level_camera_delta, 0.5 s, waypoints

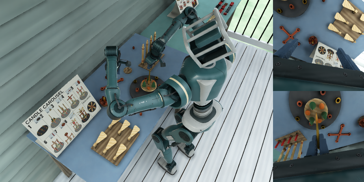R 88 1001 1002, -19 97 18, -68 0 -74, 7. L -126 935 832, 0 100 0, -29 -1 -96, 110. Base. Camera 1249, 0 78 62, 100 0 0

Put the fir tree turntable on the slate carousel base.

R500509500500500500517 L500500500 B500500500
